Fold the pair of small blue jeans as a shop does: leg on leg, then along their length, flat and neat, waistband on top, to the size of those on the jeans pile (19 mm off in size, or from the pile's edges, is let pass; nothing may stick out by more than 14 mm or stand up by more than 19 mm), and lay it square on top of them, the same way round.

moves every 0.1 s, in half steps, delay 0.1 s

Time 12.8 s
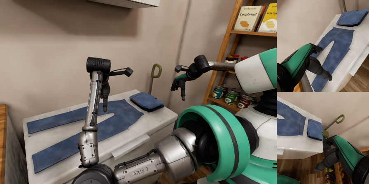C525 R564577425500600499474501596096t515488623i521606624m504606625r487607622l472604602e654538421 L471575385500600500527500404096t515512623i521394624m504394625r487393622l472396602e485584300

hold
B501503503
B504511510
B507523521
B511535531
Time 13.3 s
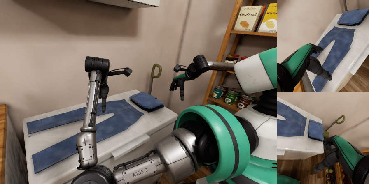C525 R558577424499600499471500596096t515488623i521606624m504606625r487607622l472604602e647538423 L467574382499600500529500404096t515512623i521394624m504394625r487393622l472396602e481584297

R487502499 B513546540
B515554548
L495502498 B517560554
B518564557
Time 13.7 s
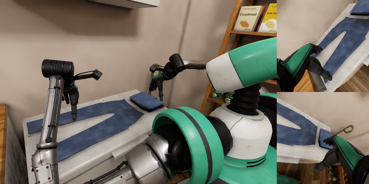C525 R522577416500600499458501591096t515488623i521606624m504606625r487607622l472604602e611538427 L437575362500600500542500409096t515512623i521394624m504394625r487393622l472396602e464584280

B518566558
B517565558
B517562556
B516557551
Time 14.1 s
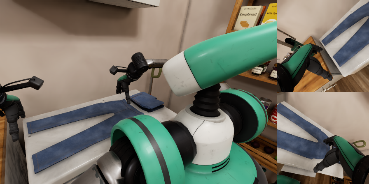C525 R479577399500600499444501583096t515488623i521606624m504606625r487607622l472604602e566538425 L405576332500600500556500417096t515512623i521394624m504394625r487393622l472396602e446584256

B514550544
B512540536
B509530527
B506518517
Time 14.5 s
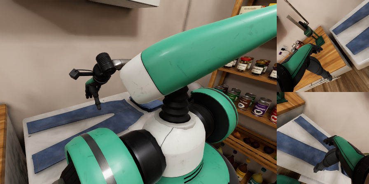C525 R453577384501600500435501576096t515488623i521606624m504606625r487607622l472604602e537538420 L387576309500600500565500424096t515512623i521394624m504394625r487393622l472396602e436584238

hold
hold
hold
hold
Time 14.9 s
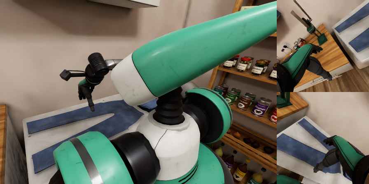C525 R452577383500600499434501575096t515488623i521606624m504606625r487607622l472604602e535538419 L387575307500600500566500425096t515512623i521394624m504394625r487393622l472396602e435584236

hold
hold
hold
hold
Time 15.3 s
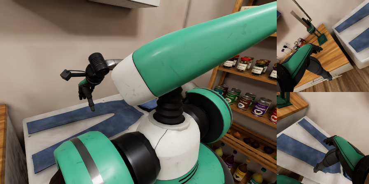C525 R452577383500600499434501575096t515488623i521606624m504606625r487607622l472604602e535538419 L386576307500600500566500425096t515512623i521394624m504394625r487393622l472396602e435584236

hold
B501500500
B502500500
B505500499
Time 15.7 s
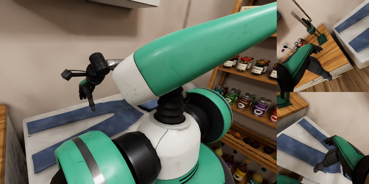C525 R452577383500600499434501575096t515488623i521606624m504606625r487607622l472604602e534538419 L386575307500600500566500425096t515512623i521394624m504394625r487393622l472396602e435584237

B507500498
B509500498
B509500498
B510501498
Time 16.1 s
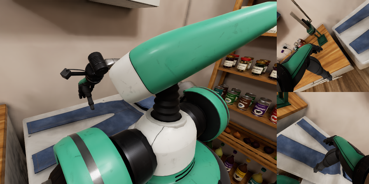C525 R450577386500600499435501576096t515488623i521606624m504606625r487607622l472604602e533538422 L383575311500600500565500424096t515512623i521394624m504394625r487393622l472396602e432584240

B510501498
B509500499
B508500499
B506500499
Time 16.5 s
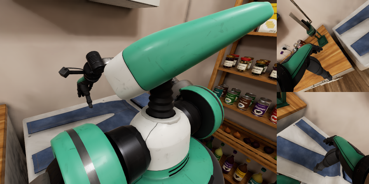C525 R447577389500600499435501576096t515488623i521606624m504606625r487607622l472604602e531538424 L381575314500600500565500424096t515512623i521394624m504394625r487393622l472396602e429584243

B504500499
hold
hold
hold
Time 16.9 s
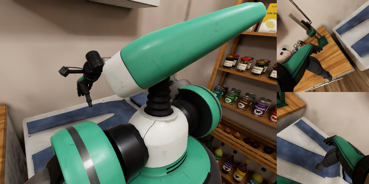C525 R447577390500600499435501576096t515488623i521606624m504606625r487607622l472604602e530538425 L380575315500600500565500424096t515512623i521394624m504394625r487393622l472396602e429584244

hold
hold
hold
hold
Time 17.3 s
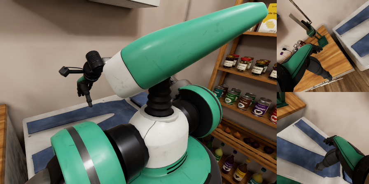C525 R447577390500600499435501576096t515488623i521606624m504606625r487607622l472604602e530538425 L380575315500600500565500424096t515512623i521394624m504394625r487393622l472396602e429584244

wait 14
L501500502
L502500506
L502502512500502500500
L503504520501504502500e494498507
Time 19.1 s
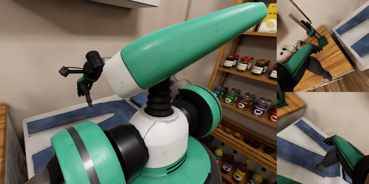C525 R447577390500600499435501576096t515488623i521606624m504606625r487607622l472604602e530538425 L380576316500600500565500424096t515512623i521394624m504394625r487393622l472396602e428584244

L504504528501504502500e491502510
L506506534501504502500e488500513
L508506540501506502500e488500513
L511508547501506502500e485496516
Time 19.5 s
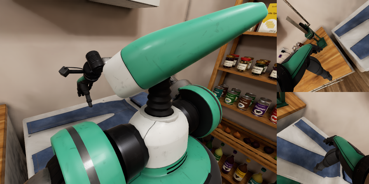C525 R447577390500600499435501576096t515488623i521606624m504606625r487607622l472604602e530538425 L381577322499600500563501422096t515512623i521394624m504394625r487393622l472396602e426584246

L514508550501508502500e485494516
L516512554500508504500e484496519
L519512557500508504500e483492517
L522514558500508504500e483488517
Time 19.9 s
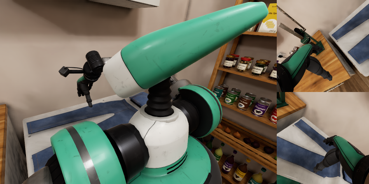C525 R447577390500600499435501576096t515488623i521606624m504606625r487607622l472604602e530538425 L384579332496600500558502419096t515512623i521394624m504394625r487393622l472396602e422582250

L524514557500508504500e483488517
L525514557500510506500e484488519
L529518555500510506500e485486518
L528520553500508504500e485484518
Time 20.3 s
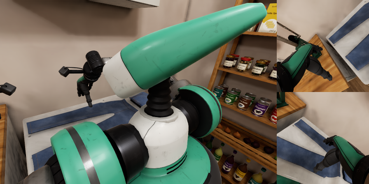C525 R447577390500600499435501576096t515488623i521606624m504606625r487607622l472604602e530538425 L389582344493600499553503415096t515512623i521394624m504394625r487393622l472396602e419578253

L529524549500508504500e488482513
L531526542498508505500e489482511
L529530536498506505500e491482510
L527530533500506504500e494480507
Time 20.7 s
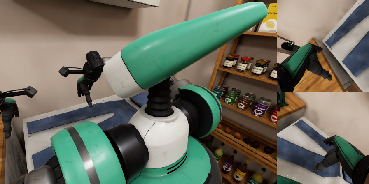C525 R447577390500600499435501576096t515488623i521606624m504606625r487607622l472604602e530538425 L394588353489599497548503412096t515512623i521394624m504394625r487393622l472396602e417574256

L527534526499504503500e496478501
L527536520499504503500e499474496
L522536513499502503500e500474496
L520538508498502501500e502478493
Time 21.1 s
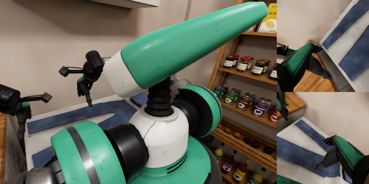C525 R447577390500600499435501576096t515488623i521606624m504606625r487607622l472604602e530538425 L399595358486599497546503411096t515512623i521394624m504394625r487393622l472396602e416569256

L518538502e504478492
L518540497499500498500e505482490
L518536496499498496500e504484488
L517536494500498496500
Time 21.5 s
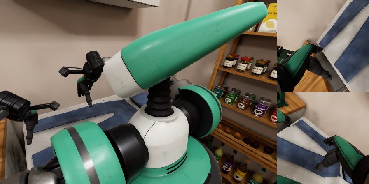C525 R447577390500600499435501576096t515488623i521606624m504606625r487607622l472604602e530538425 L403603359487599496546502411096t515512623i521394624m504394625r487393622l472396602e417566254

L516534492500498496500
L517536487500498496500
L515532488502498495500
L515530490502496493500
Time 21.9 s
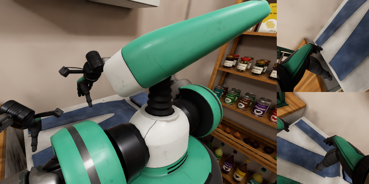C525 R447577390500600499435501576096t515488623i521606624m504606625r487607622l472604602e530538425 L407610357490599496547501412096t515512623i521394624m504394625r487393622l472396602e419564251

L515526490502496493500e507498491
L516522492502498493500e507498491
L514520493504498492500
L511516494
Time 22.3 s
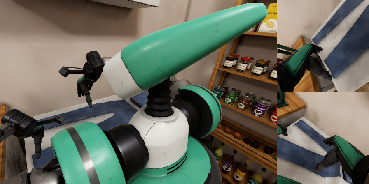C525 R447577390500600499435501576096t515488623i521606624m504606625r487607622l472604602e530538425 L410616355495600497549500413096t515512623i521394624m504394625r487393622l472396602e420563249

L512516493502498495500
L511512494502498495500
L507508497
L506506498
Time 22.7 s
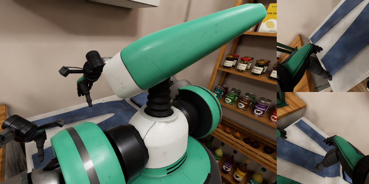C525 R447577390500600499435501576096t515488623i521606624m504606625r487607622l472604602e530538425 L412619354499600499550500414096t515512623i521394624m504394625r487393622l472396602e421561248

L504504499501500497500
hold
hold
Le497508499
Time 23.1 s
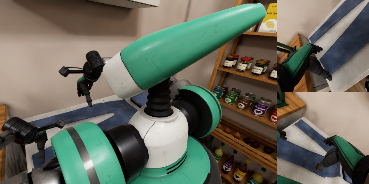C525 R447577390500600499435501576096t515488623i521606624m504606625r487607622l472604602e530538425 L413620354500600500550500414096t515512623i521394624m504394625r487393622l472396602e421561248

Le498514501
hold
hold
R511502511t500502501i500498501m500497500r500497500l500498501 Lt500498501i500502501m500503500r500503500l500502501
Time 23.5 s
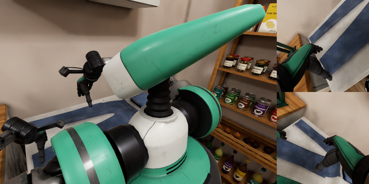C525 R447577390500600499435501576096t515488623i521606624m504606625r487607622l472604602e530538425 L413620354500600500550500414096t515512623i521394624m504394625r487393622l472396602e421563248

R524506523t500508501i500492501m500492500r500492500l500494503 L500500500t500492501i500508501m500508500r500508500l500506503
R532510535t500511501i500489501m500488500r500488500l500492504 Lt500489501i500511501m500512500r500512500l500508504
R536510538t500512500i500487500m500488500r500488500 L503502501t500488500i500513500m500512500r500512500
R539512541t500512500i500489500m500488500r500488500l500495502 Lt500488500i500511500m500512500r500512500l500504502
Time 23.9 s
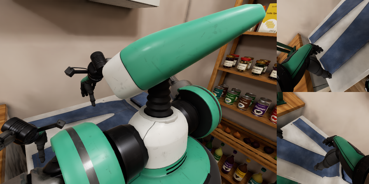C525 R452579395500600499435501576084t515497624i521596626m504597625r488597622l472598606e537540430 L413620354500600500550500414084t515503624i521404626m504403625r488403622l472402606e421563248

R541514542t500513500i500489500m500488500r500488500l501493503 L502502499t500487500i500512500m500512500r500512500l501507503
R544518543502500499500t500514500i500488500m500488500r500488500l501489503 L502502499t500486500i500512500m500512500r500512500l501512503
R547522545t500506500i500494500r500493500l500490502 L502504499t500498500i500502500m500504500r500506500
R549524546t500510500i500496500m500498500r500495500l500491500 L502504499t500490500i500504500m500502500r500505500l500509500
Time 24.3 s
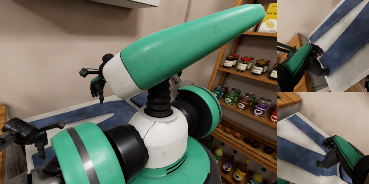C525 R460582404500600500435500576054t515513624i521581625m504582625r488582622l473587609e549544434 L413620354500600500550500414054t515487624i521419625m504418625r488418622l473413609e421563248

R550526548t500499500i500498500m500498500r500498500l500500499 L500504500t499500500m500502500r500502500l499500500
R550528548t500503500i500496500m500496500r500497500l500496500 L500504500t500497500i500505500m500505500r500504500l500504500
R551530545t501511498i500492499m500495499 L502504499t500499500i500504500m500505500
R551534545t500501500i500498500m500498500r500498500l500497500 Lt501485498i500507499m500503499
